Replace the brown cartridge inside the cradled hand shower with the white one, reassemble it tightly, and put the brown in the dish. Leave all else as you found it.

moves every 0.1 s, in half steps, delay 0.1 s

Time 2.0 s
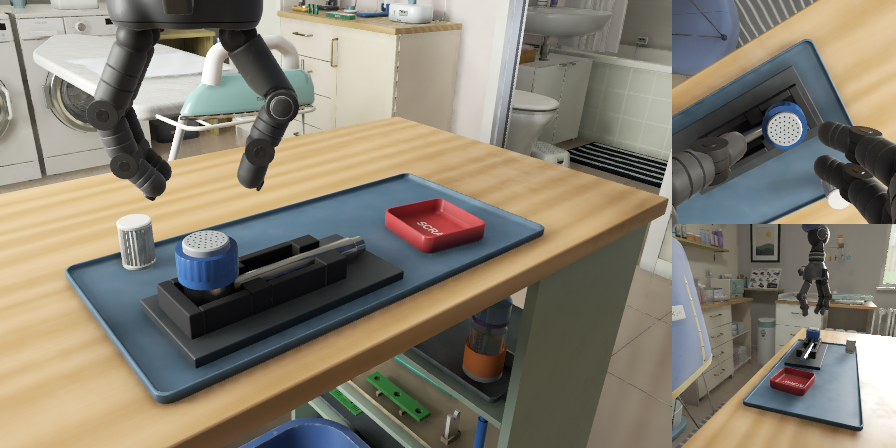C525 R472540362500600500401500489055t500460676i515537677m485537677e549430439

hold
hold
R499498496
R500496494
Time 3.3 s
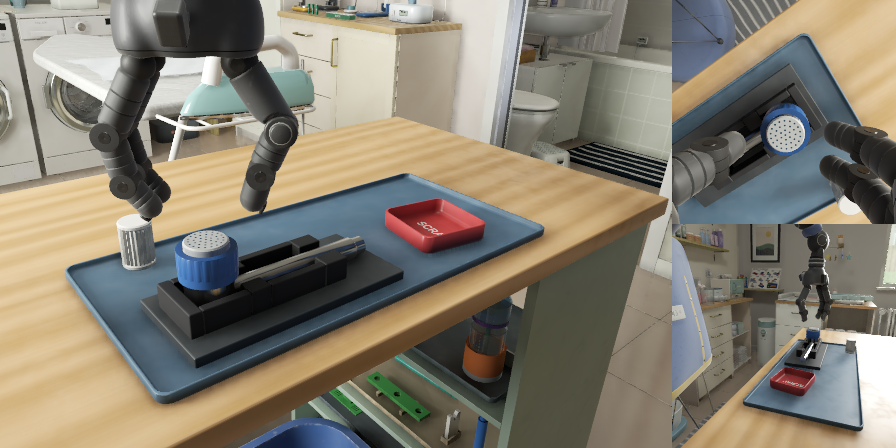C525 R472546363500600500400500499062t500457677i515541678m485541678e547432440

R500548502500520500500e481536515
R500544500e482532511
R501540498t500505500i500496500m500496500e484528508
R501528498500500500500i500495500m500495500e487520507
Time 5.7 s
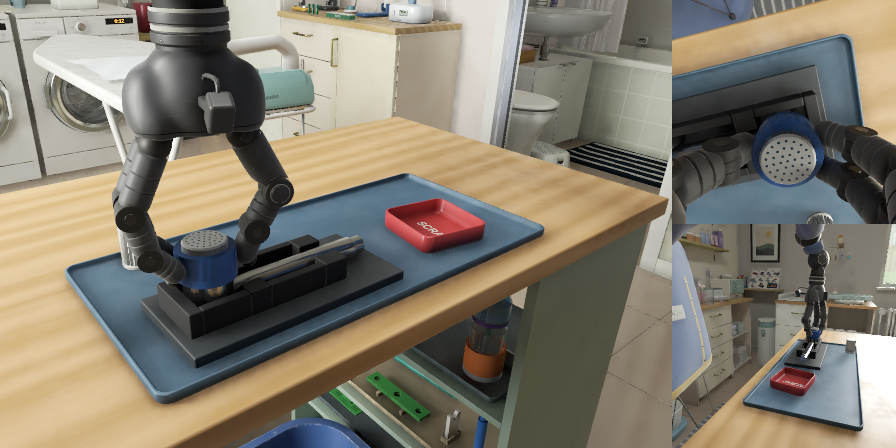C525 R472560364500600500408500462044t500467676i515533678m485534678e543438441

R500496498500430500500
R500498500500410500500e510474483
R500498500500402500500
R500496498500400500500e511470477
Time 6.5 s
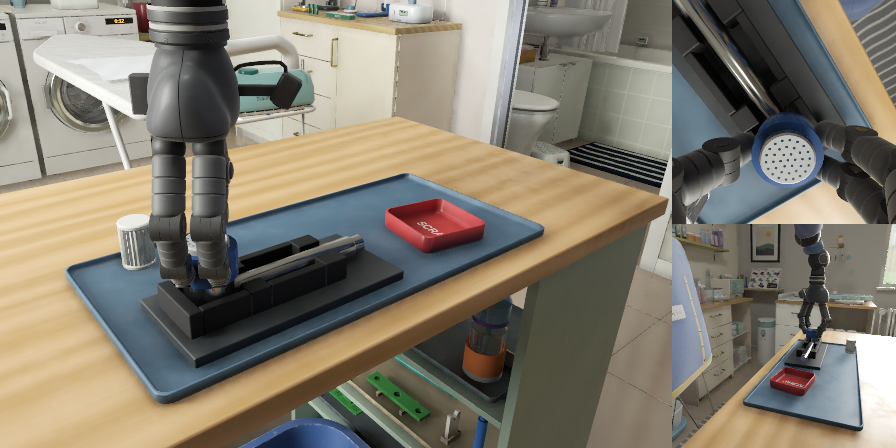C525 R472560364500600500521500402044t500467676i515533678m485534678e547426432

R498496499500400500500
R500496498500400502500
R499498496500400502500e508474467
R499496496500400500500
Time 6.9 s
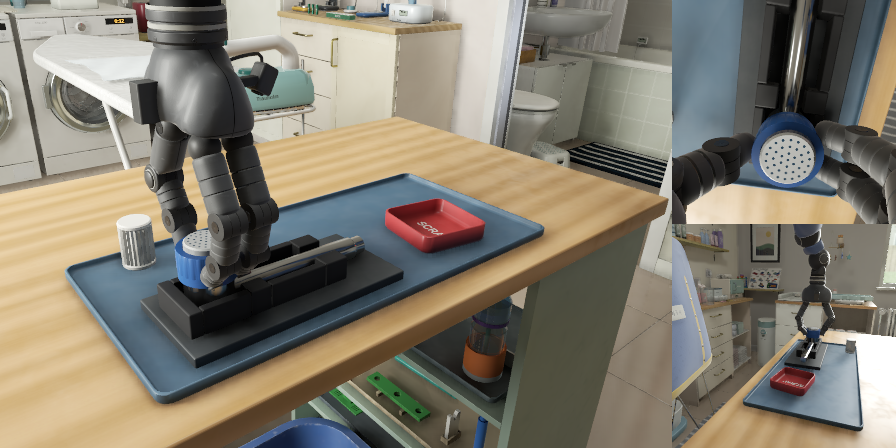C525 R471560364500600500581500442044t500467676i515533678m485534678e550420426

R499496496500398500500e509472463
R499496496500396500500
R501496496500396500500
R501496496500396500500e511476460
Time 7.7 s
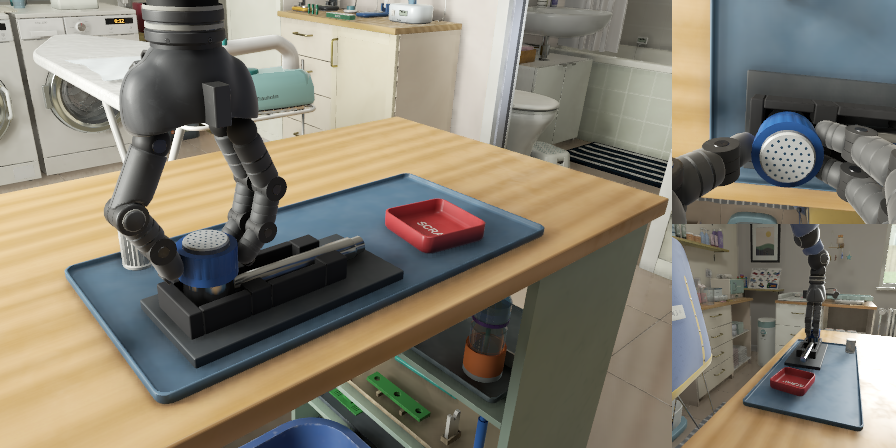C525 R471560364500600500561500579044t500467676i515534678m485534678e554408408

R501498498498396500500
R503496497498396500500e509480454
R503496497500394500500
R503496497500394500500
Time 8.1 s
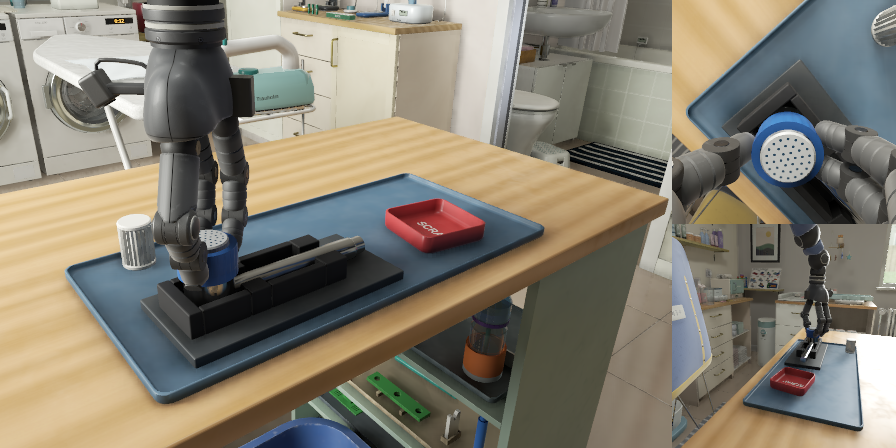C525 R472560364500600500498500600044t500467676i515533678m485534678e556405401

R503498497500394500500e508486451
R502498500500402500500
R502496500500422500500e500502500
R501496498498446500500t500520494i500484496m500484496e493512539
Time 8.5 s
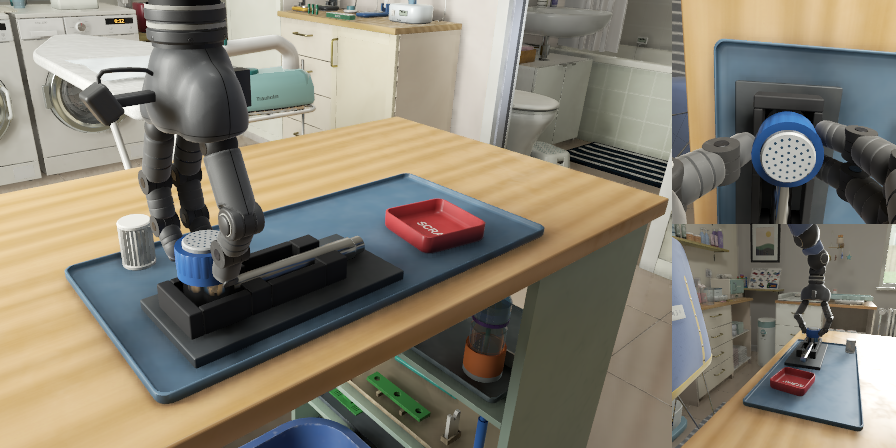C525 R472560363501600500431500572044t500467676i515533678m485534678e559401389

R500498500498466500500t500505499i500496499m500496499e491512539
R500498500500484500500t500499500i500501500m500501500e492510527
R501498498502500500500t500498500i500502500m500502500e491512529
R501498498502514500500t500497500i500503500m500503500e491514531
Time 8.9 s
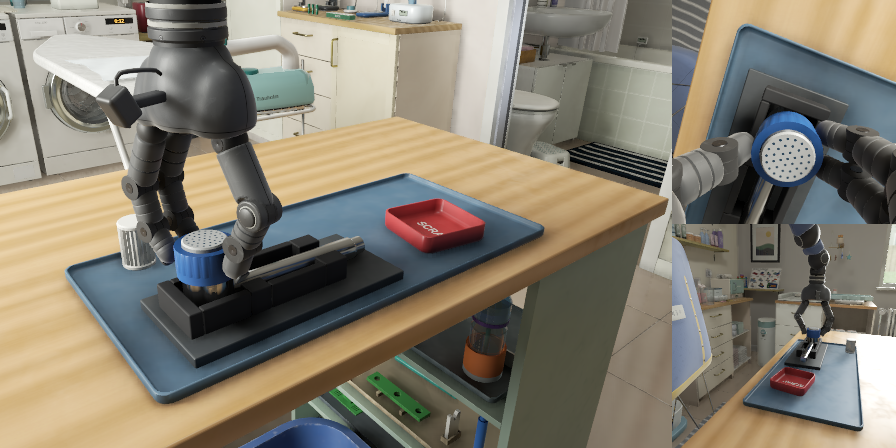C525 R472560364500600500418500557049t500464676i515535678m485536678e557403398

R500498498500530500500t500497500i500503500m500503500
R499498496500550500500i500503500m500503500
R500498498500576500500t500497500m500501500
R501498496502596500500i500501500e487520540
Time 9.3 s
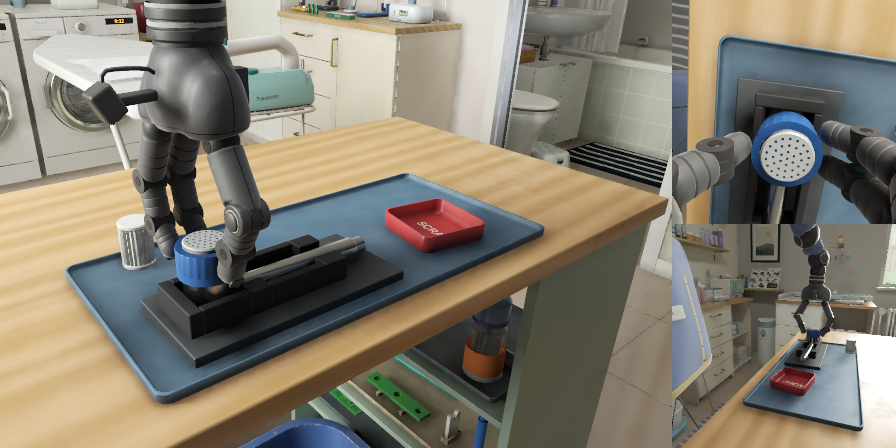C525 R472560364500600499444501583055t500461676i515539678m485539678e556406405

R499498496502604500500
R499498496502604501500
R500500498500604500500e485528545
R500498498500604500500
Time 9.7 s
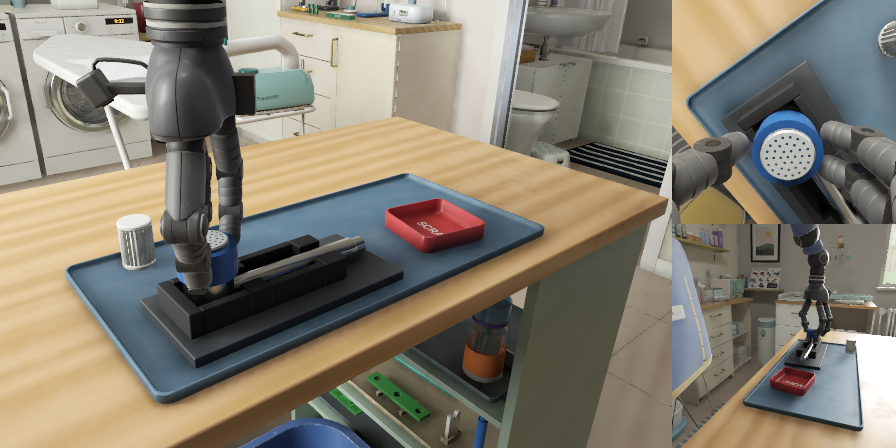C525 R472560364500600500517500599056t500460676i515539678m485539678e554411414

R498498499500604500500
R500498498502604500500e485530537
R500498498502604500500
R499498496502604500500e485530533
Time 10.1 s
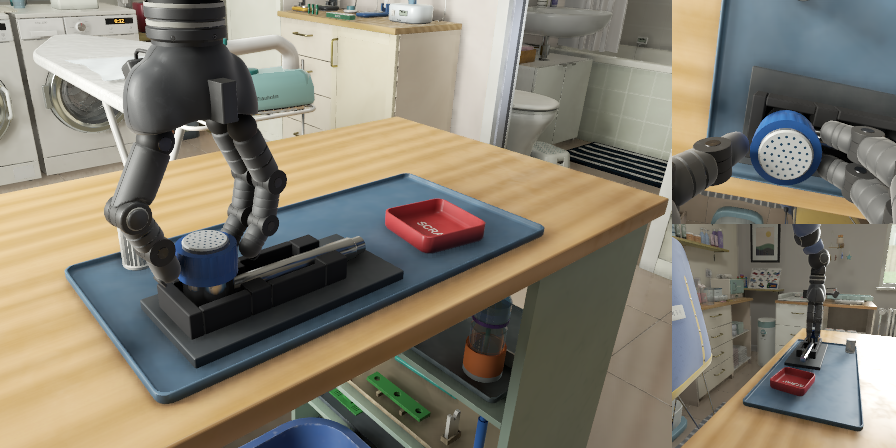C525 R471560364500600500581500559056t500460676i515539678m485539678e551417423

R500500498500602500500
R500500498500600500500e485530533
R500498500502600500500
R501498498502600500500
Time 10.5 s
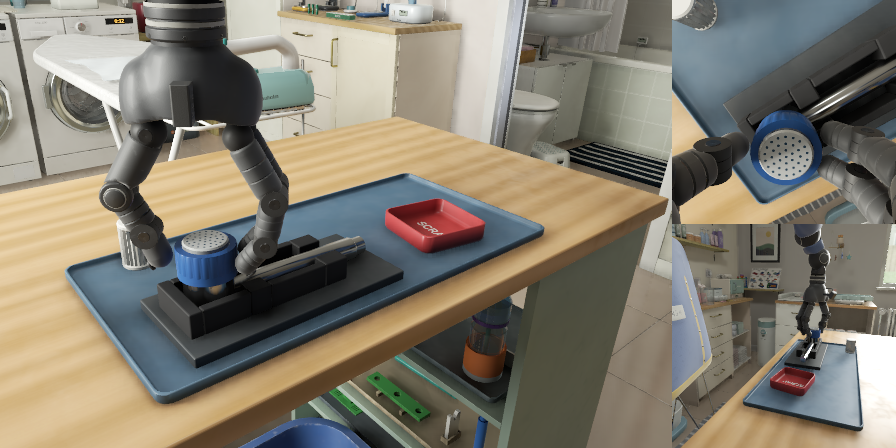C525 R471560364500600499600500497056t500460676i515539678m485539678e549422428

R501500498500598500500e486532528
R502500500500598500500
R501498498502600500500
R501498498502600500500e485530522
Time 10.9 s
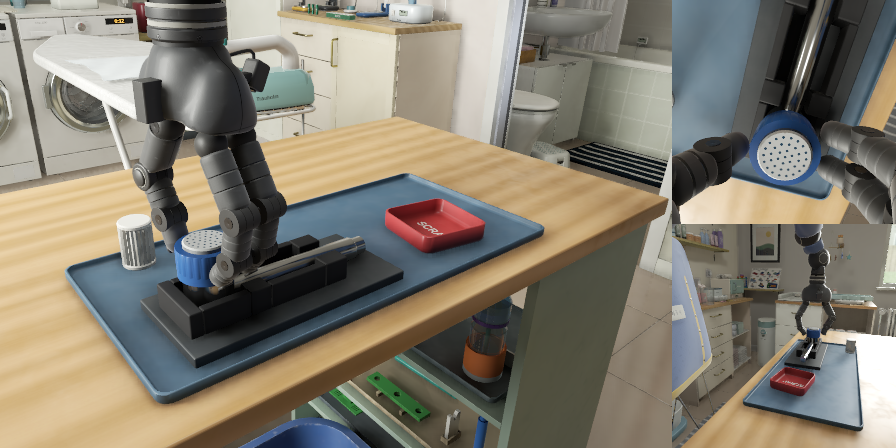C525 R471560364500600500572500431056t500460676i515539678m485539678e547428434

R501498498500598500500
R501498498500598500500e489530521
R501500498500600500500
R501498498502596500500e492516508
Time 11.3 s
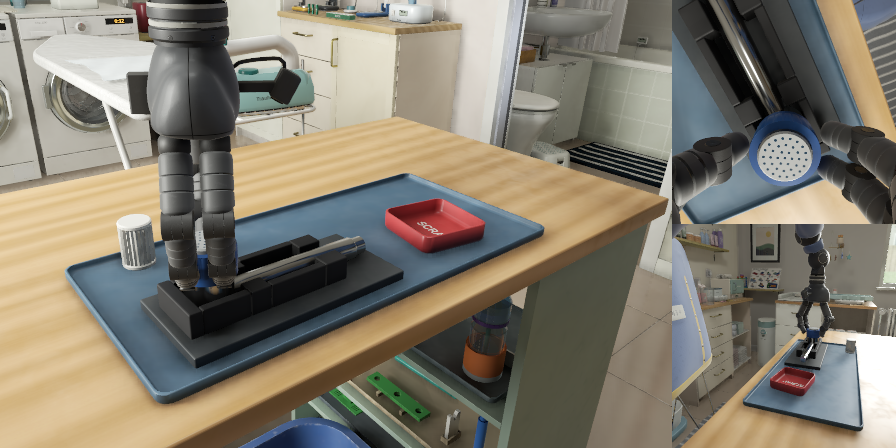C525 R472560364500600500498500400056t500460676i515539678m485539678e543436440

R501498498500592500500e495508503
R501498496500590500500
R501498498500592500500e489528515
R501498498500594500500t500504500i500496500m500496500
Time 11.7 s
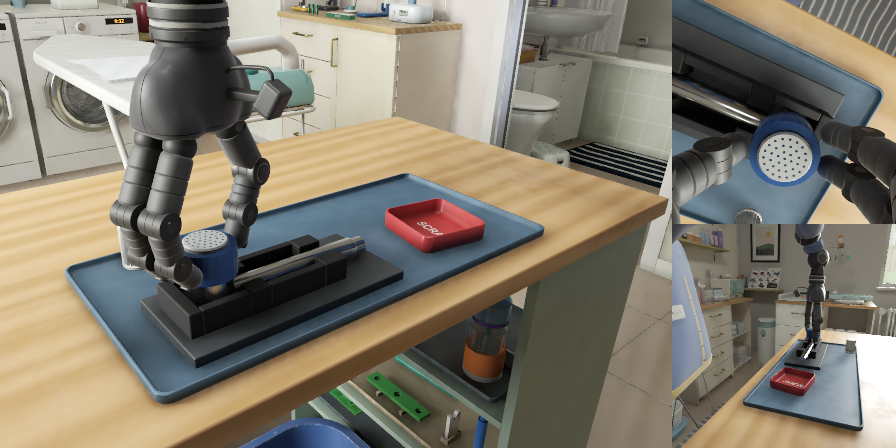C525 R472560364500600500435500424056t500460676i515539678m485539678e542439442

R501498496500578500500t500505500i500495500
R501498496500556500500m500495500e492516508
R499498496500530500500t500501500i500495500m500495500
Ri500500501m500501500
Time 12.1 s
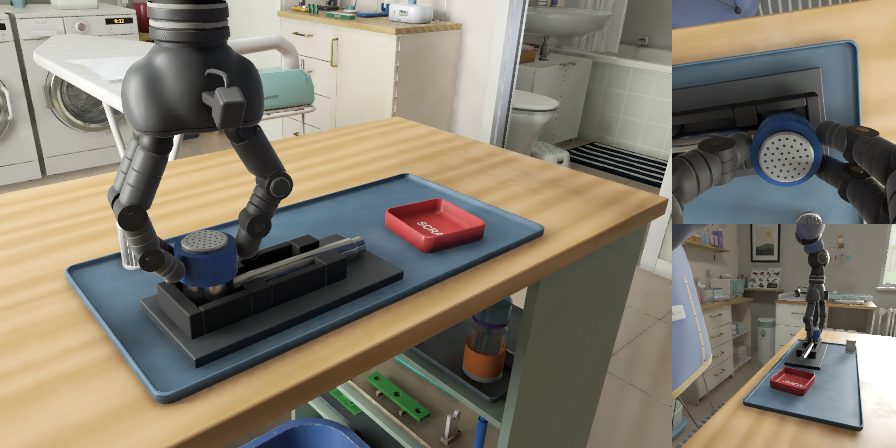C525 R472560364500600500409500458049t500463677i515534678m485535678e541443444

Rt500512497i500492498m500493498
Rt500524493i500484496m500484496
R501498498500498500500t500532488i500477492m500477493
R501498498502480500500t500530489i500477493
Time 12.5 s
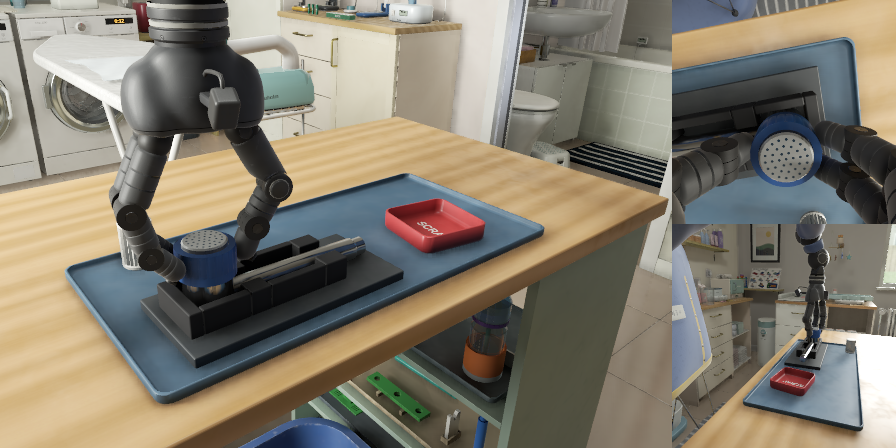C525 R472560364500600500409500458044t500467676i515533678m485534677e541443444

R500498498502458500500t500530489i500475492m500476493
R500498498500432500500e507482488
R500496500500412500500
R500496498500402500500
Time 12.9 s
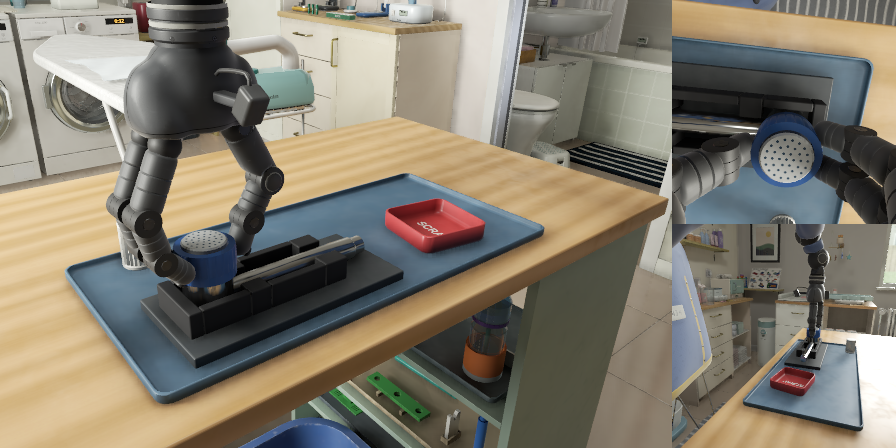C525 R472560364500600500437500422044t500467676i515533678m485533677e543439442

R500498498500400500500e508474482
R500498498500400500500
R500496498502400500500e509470477
R500496498502400500500
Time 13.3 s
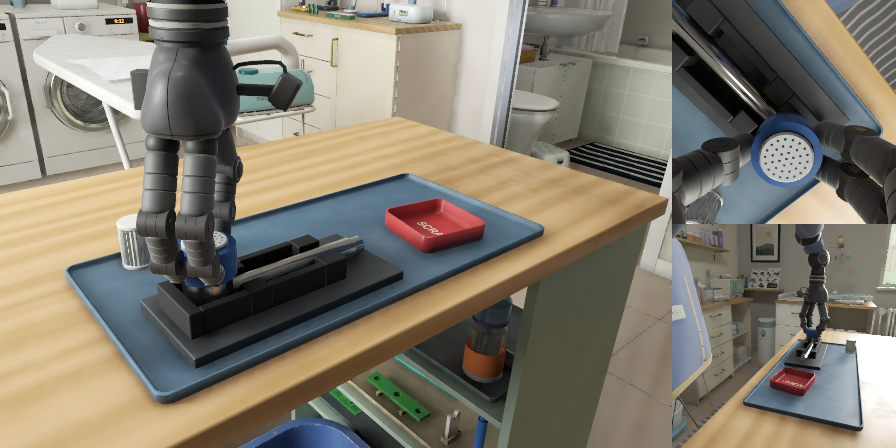C525 R472560364500600500506500400044t500467676i515533678m485533677e545433438

R499498496500400500500e510472475
R499498496500400500500
R500496498500400500500e510472475
R500496498500400500500
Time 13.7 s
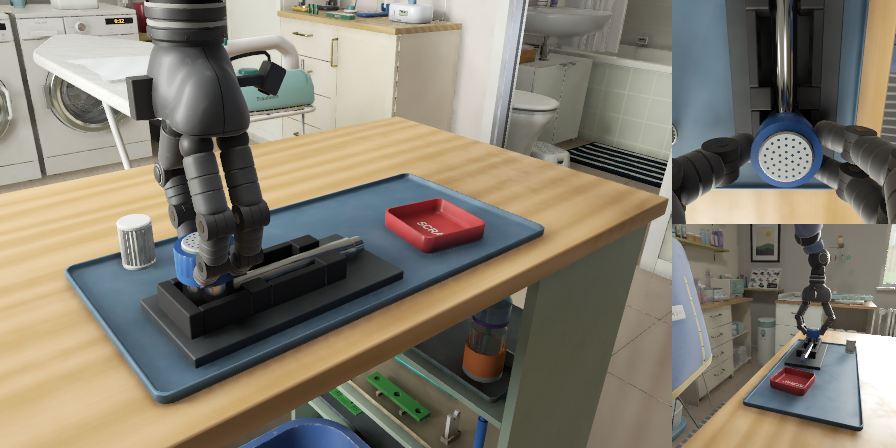C525 R471560364500600500565500424044t500467676i515533678m485533677e546428434

R499498496500400500500e510474473
R501498496500400500500
R501496496500400500500e511472468
R500498498500398500500
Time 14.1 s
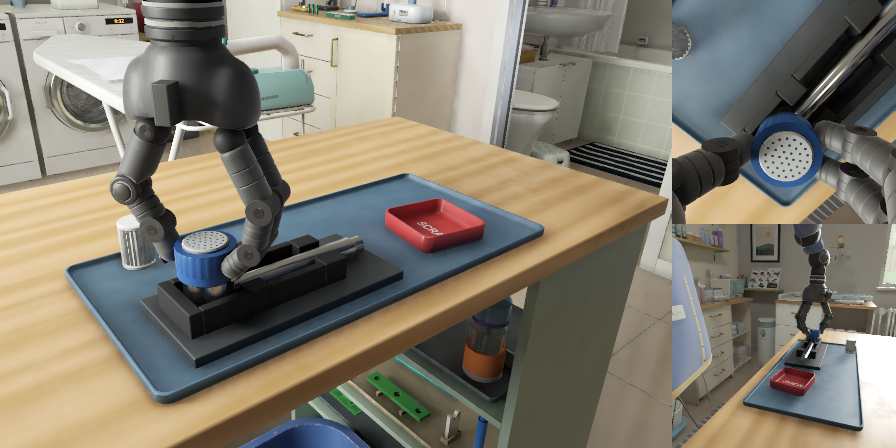C525 R471560364500600500600500497044t500467676i515533678m485533677e549420426

R501496498500396500500e510472467
R501496498500396500500
R501498496500396500500e512474464
R501498496498396500500
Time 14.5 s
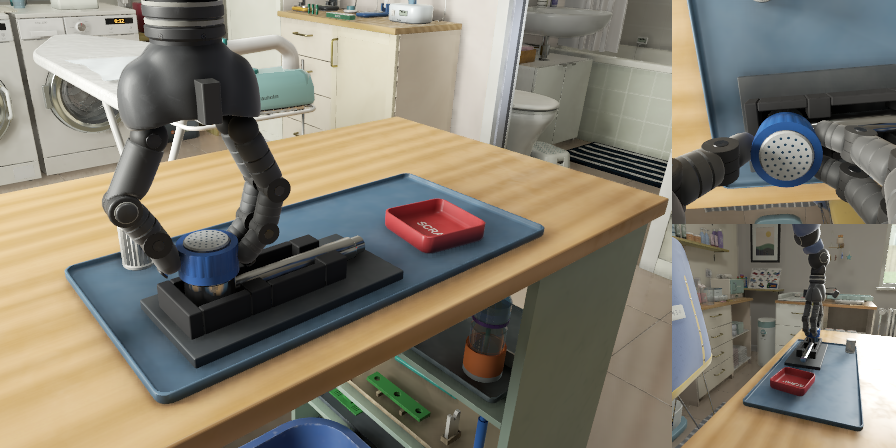C525 R471560364500600500574500567044t500467676i515533678m485533677e552414418

R501496498498396500500e513474460
R501498498500396500500
R501496496500396502500
R501496498498396500500e511478460
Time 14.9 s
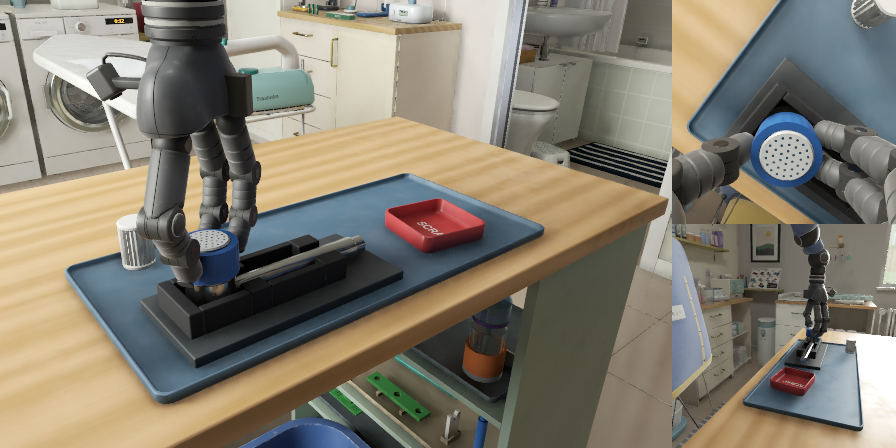C525 R472559364501600500516500599044t500467676i515533678m485533677e554410411

R501498498500396500500
R501498498500396500500
R501496498500402500500
R502496500500422500500e500500500
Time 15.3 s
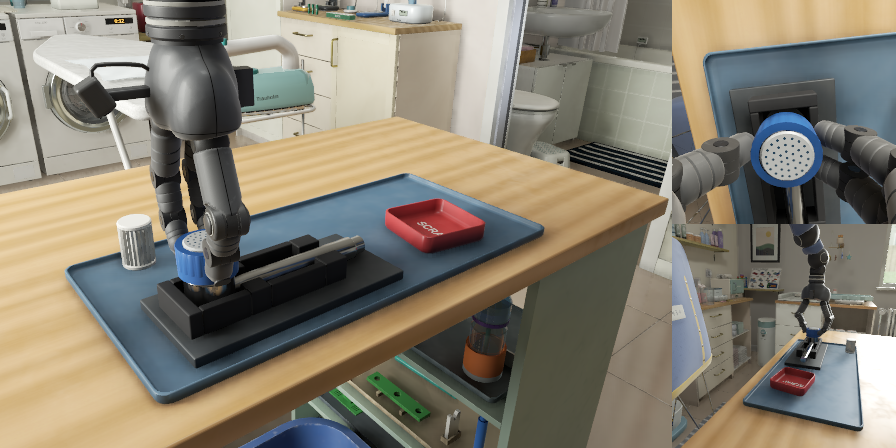C525 R472559363500600500437500577044t500467676i515533678m485533677e557404400

R502498500500446500500t500520494i500484496m500484496
R500500500500466500500t500505499i500496499m500496499
R501498498500484500500t500499500i500501500m500501500
R501498498500500500500t500498500i500502500m500502500
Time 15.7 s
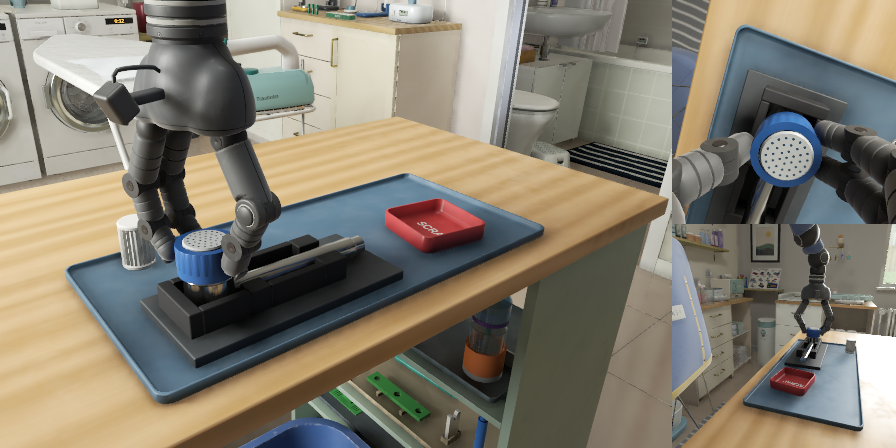C525 R472559364500600500417500556047t500465676i515534678m485534677e557404400

R500498498500514500500t500497500i500503500m500503500
R500498498500530500500i500503500m500503500
R500498498500550500500t500498500
R501498498500576500500i500502500
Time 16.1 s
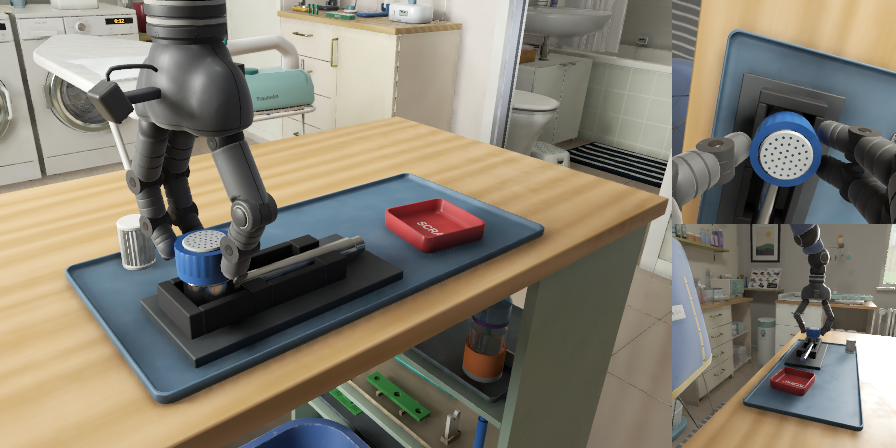C525 R472559364500600500427501568052t500462676i515537678m485537678e557405402

R501498496500596500500t500498500
R500498498502604500500
R497498497502604500500i500501500m500501500e485526537
R497498497502604500500
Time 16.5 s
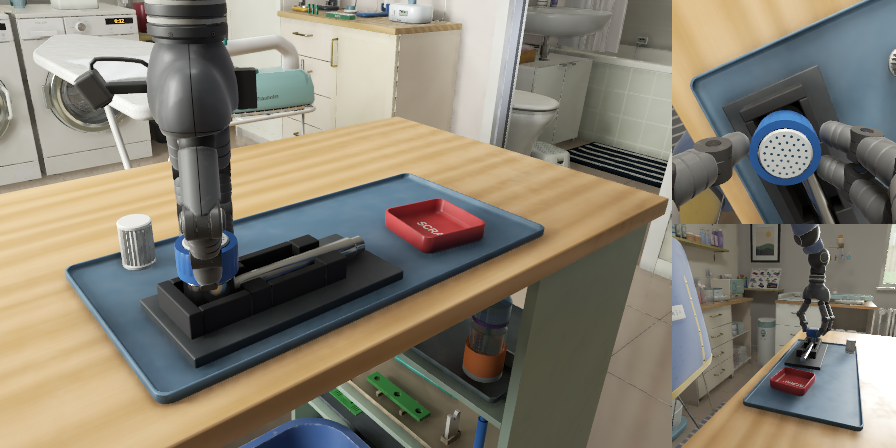C525 R472559364500600500488500599055t500460676i515538678m485538678e555410412

R499498496500604500500
R500498498500604500500e485528539
R500500498502604500500
R500498498502604500500
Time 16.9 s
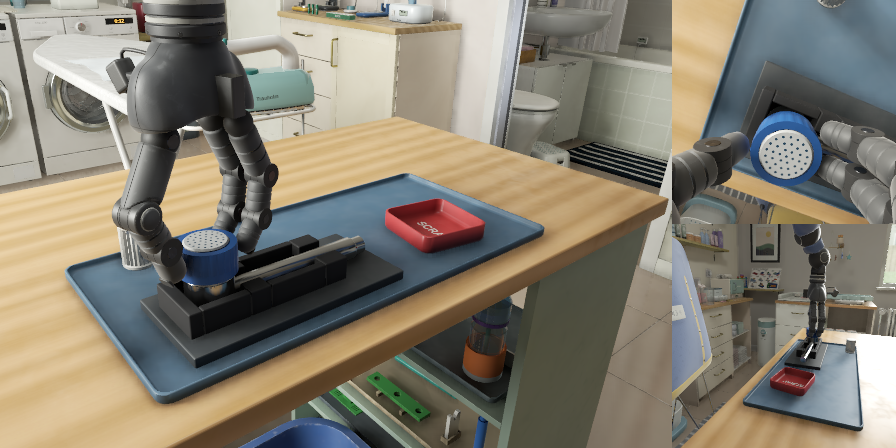C525 R471559364500600499561501579056t500460676i515539678m485538677e552415420

R500500498502604500500
R500498500500602500500e487530530
R501498498500600500500
R501498498502598500500
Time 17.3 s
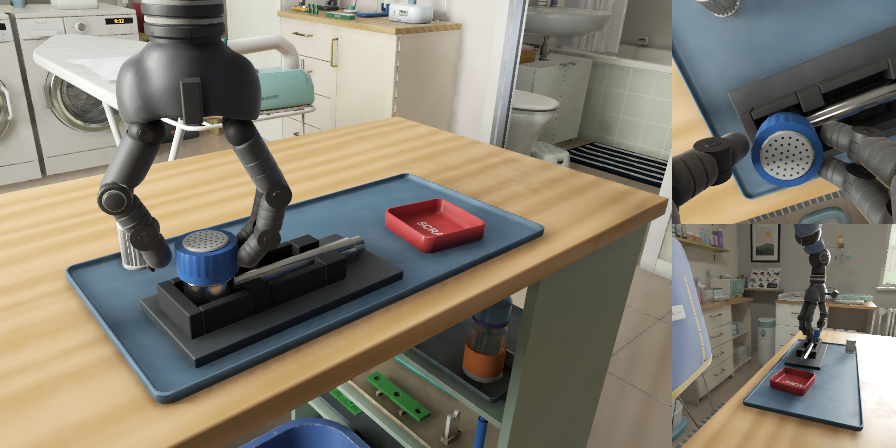C525 R471559364500600499600500506056t500460676i515539678m485539677e549423429

R500500498502600500500e484532525
R500500498502600500500
R501498498500600500500
R502498500500598500500e488530526
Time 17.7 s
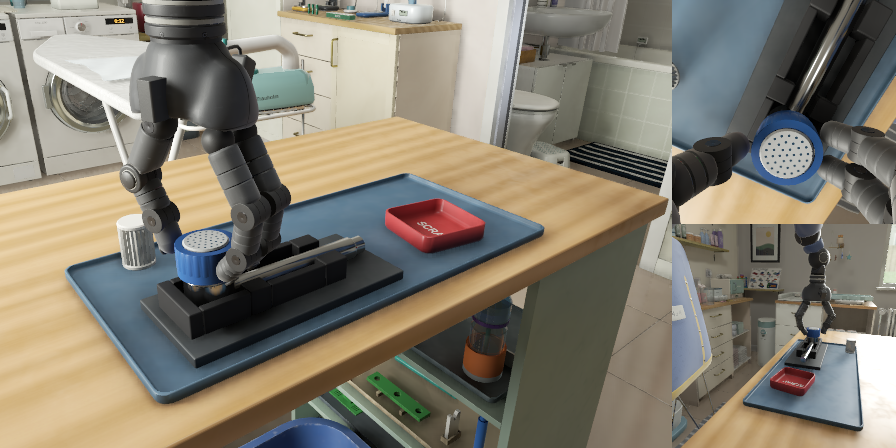C525 R471559364500600500578500438056t500460676i515539678m485539677e546430435

R502498500500598500500
R501498496502600500500
R501498498502600500500e486530518
R501498498500598500500
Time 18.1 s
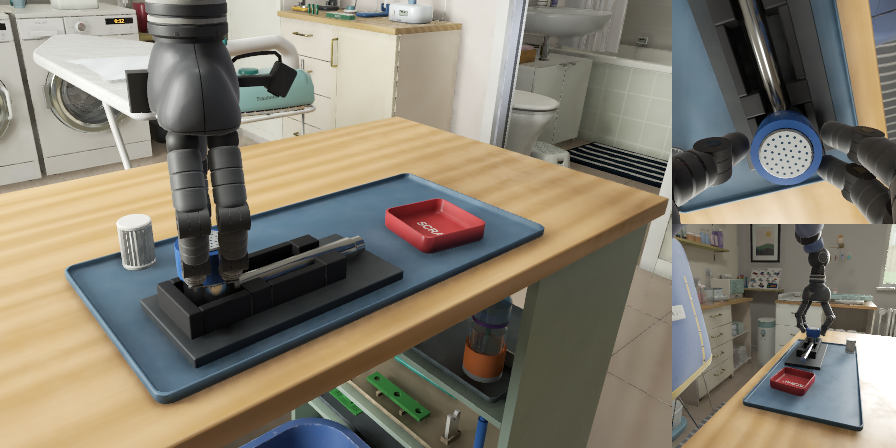C525 R472559364500600500525500403056t500460676i515539678m485539677e544434439

R501498498500598500500e488528519
R501500498500600500500
R501498496502600500500e487528514
R501498496500600500500
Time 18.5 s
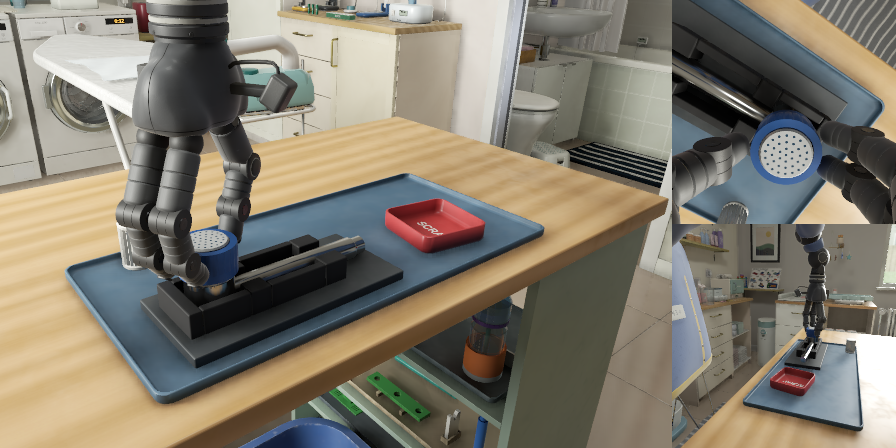C525 R472559364500600500446500416056t500460676i515539678m485539677e541441444

R501498496500592500500t500504500i500495500m500496500e491526513
R501498498500572500500e500500500
R501498496500548500500t500504500m500496500e507478486
R501498496500522500500t500499500i500496500m500496500
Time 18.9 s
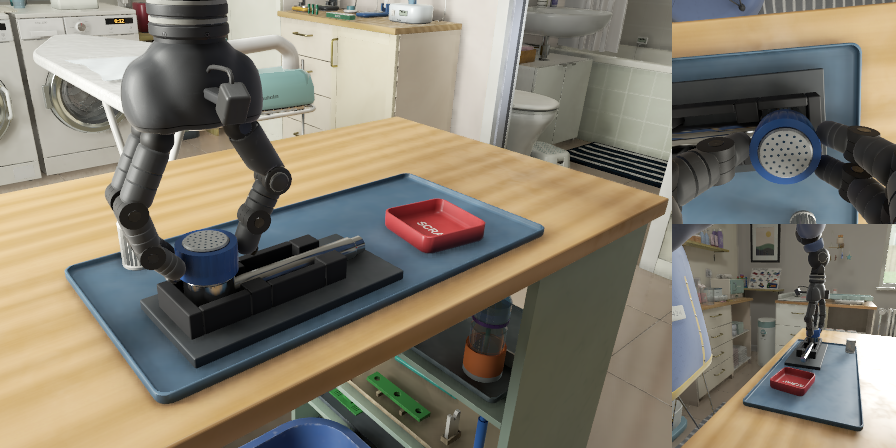C525 R472559364500600500410500456049t500463676i515535678m485535678e541442444

R501498498500506500500i500501500m500496500
Ri500501500
Rt500509498i500494499m500495499
Rt500522494i500484496m500486496
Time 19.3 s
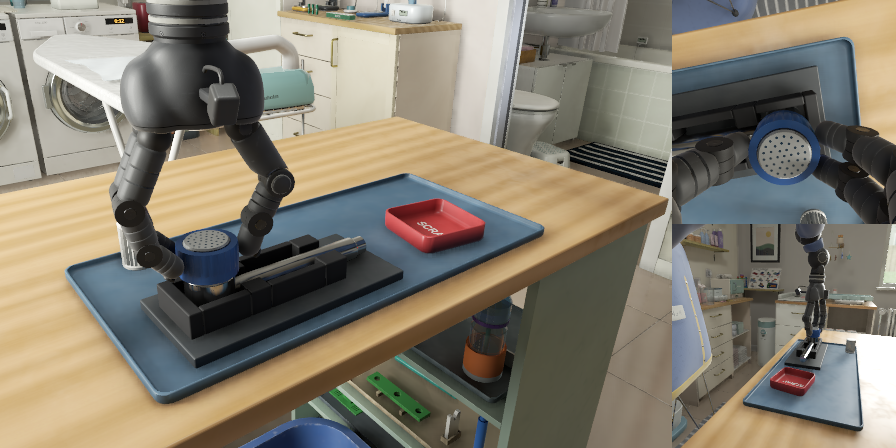C525 R472559364500600500409500459048t500463676i515534678m485533678e542441443

Rt500531489i500476493m500478493
Rm500477493
Rt500530490i500476493m500476493
R500498498500484500500t500529490
R500498498502462500500e502488491
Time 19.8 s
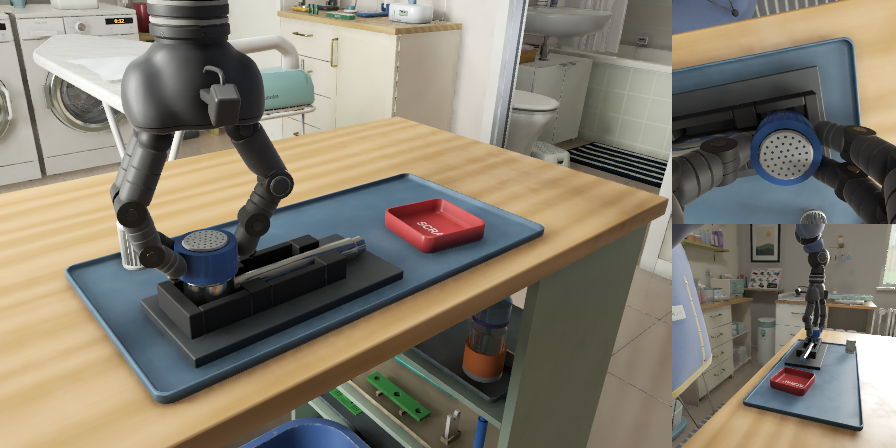C525 R472559364500600500410500457043t500466675i515532678m485532677e542441444

R500496498502436500500
R499498496500414500500e508476483
R500498498500402500500
R500496500500400500500e509472479
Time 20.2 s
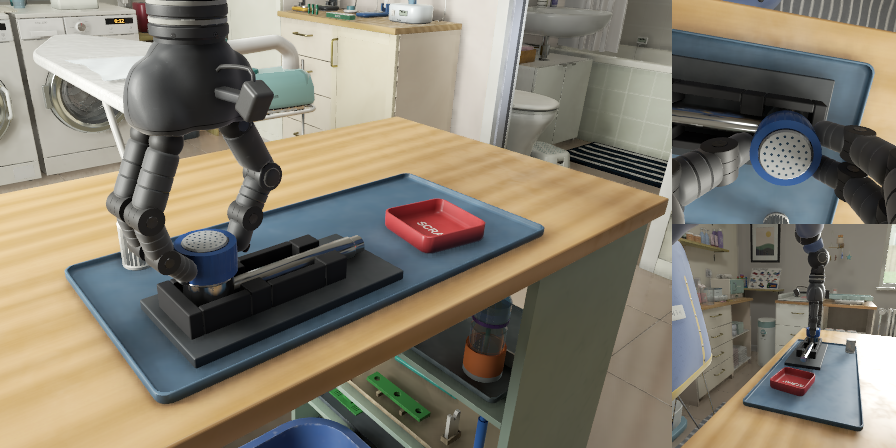C525 R472559364500600500435500424043t500466675i515532677m485532677e543437441

R500496498500400500500
R500498498500400500500e511472477
R501498498502400500500
R501496498502400500500
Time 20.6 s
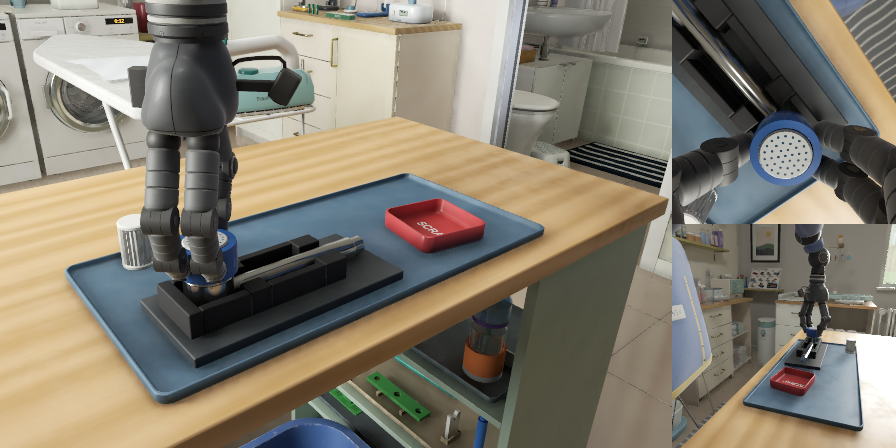C525 R472559365500600500512500401043t500466675i515532678m485532677e546429435

R500498498500398500500e508474475
R499498496500400500500
R499498496500400500500e512472472
R501498496500400500500
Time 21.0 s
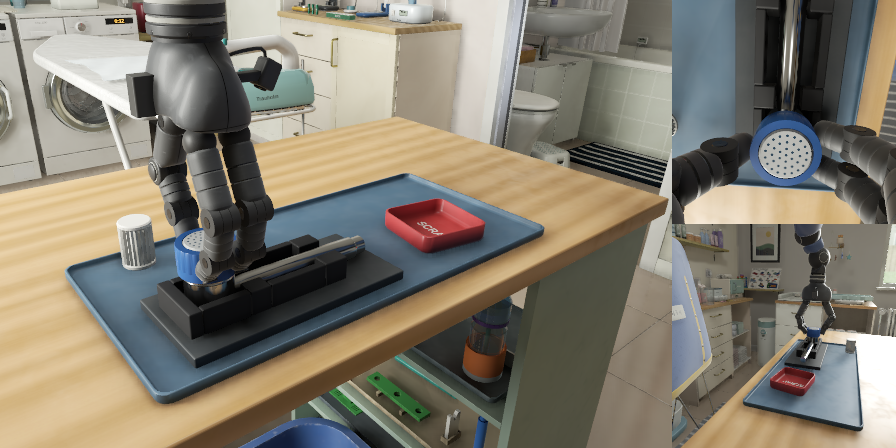C525 R471559364500600500576500435043t500466675i515532678m485532677e549423429

R501496498500400500500e512474472
R500496498500400500500
R499498496498400500500e511474468
R501498496498400500500
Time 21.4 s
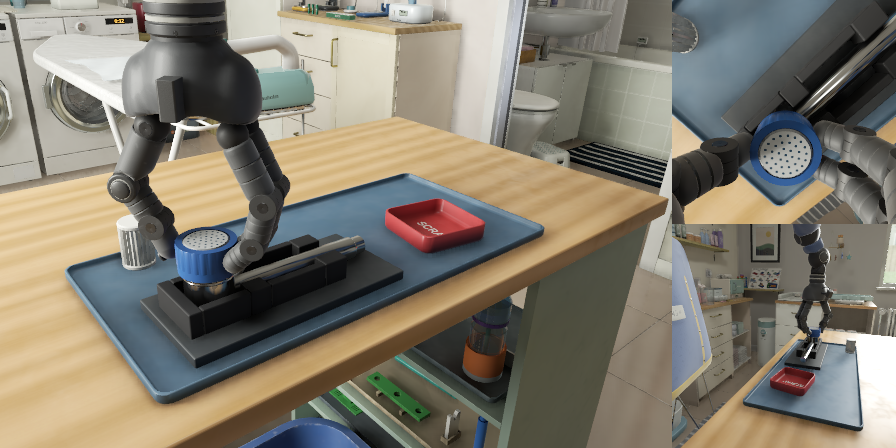C525 R471559364500600500600500504043t500466675i515532678m485532677e551417422

R501496496500396500500
R501498498500396500500e509474463
R501498498500396500500
R501496496500396500500
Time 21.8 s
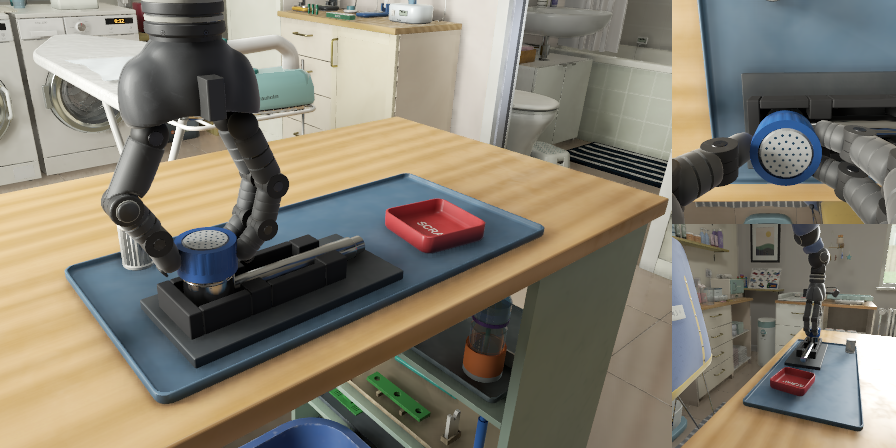C525 R471559364500600500570500572043t500466675i515532678m485532677e554411414

R501496498498394500500e511478460
R501498498498394500500
R501498498500396502500
R501498498500400500500
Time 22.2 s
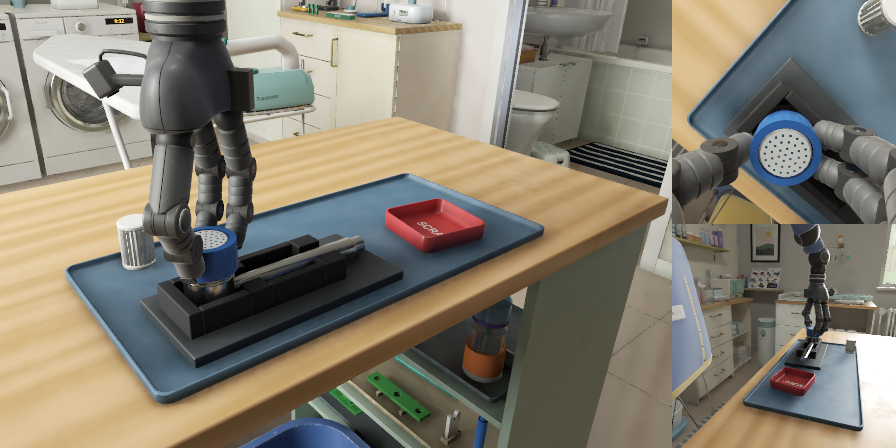C525 R472559364500600500499500600043t500466675i515532678m485532677e556406405

R501496498500418500500e502496491
R501496498500442500500
R500490500500468500500e500502508
R501484498e504500507
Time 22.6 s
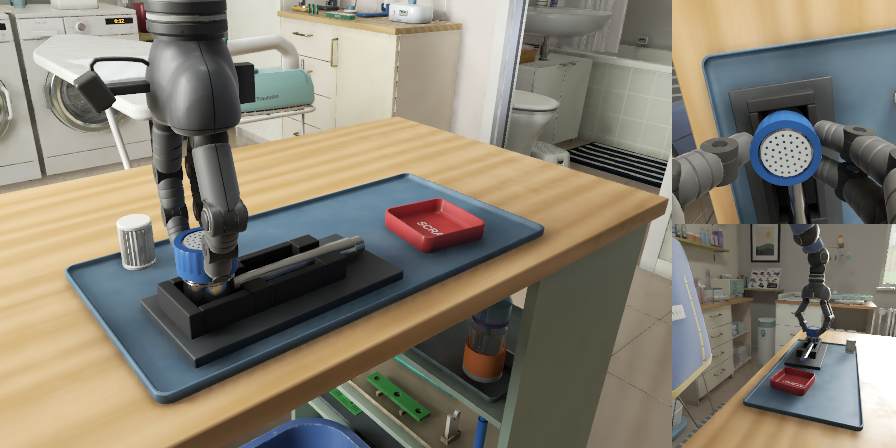C525 R472558364500600500448500585043t500466675i515532678m485532677e557405403

Re503500505
R501494498
hold
hold
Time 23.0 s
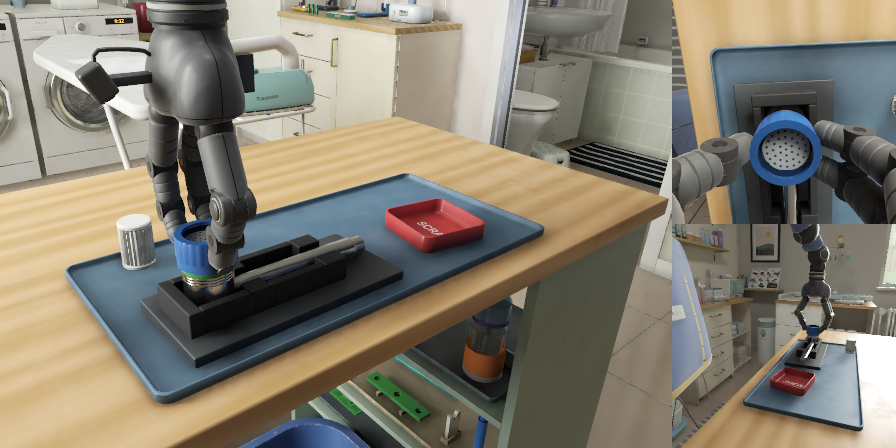C525 R472556364500600500446500584043t500466675i515532678m485532677e558404403

R500482498e501504520
R500466498500502500500e507506535
R498456507500512500500e513502534
R496458516500522500500e514498523
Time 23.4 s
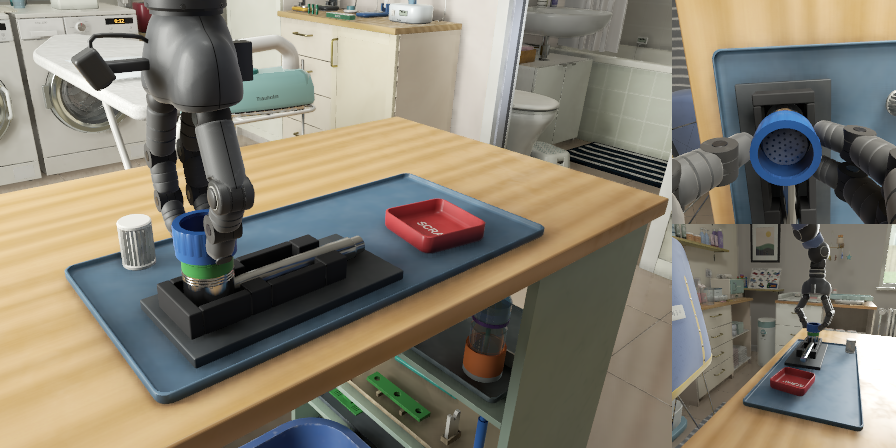C525 R472553364500600500447500585043t500466675i515532678m485532677e559405407

R492470527500530500500e510500524
R489486538500536500500e502508526
R487498547500538500500e495516530
R485502547502536500500
